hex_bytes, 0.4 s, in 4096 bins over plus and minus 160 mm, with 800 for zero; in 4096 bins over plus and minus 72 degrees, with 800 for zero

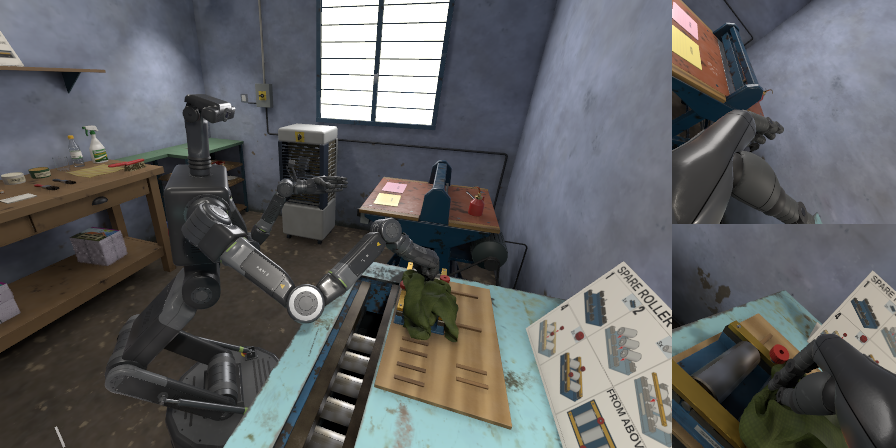R 295 558 823, 21 98 4, 98 -20 -8, 0, tips 12 42 125, 25 49 125, 8 50 127, -10 43 56, -22 42 51. L 18 392 1259, 86 -10 -50, -51 -4 -86, 96, tips 15 12 123, 21 -106 124, 4 -106 125, -13 -107 122, -28 -104 102. Base. Camera 651, 1 42 91, 100 -3 0

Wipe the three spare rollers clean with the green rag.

4417177A2800800800FF07F979D83881181A80D8078298208008008008008008007FC7FA805800800800000800800800800800800800800800800800800800800800800800800
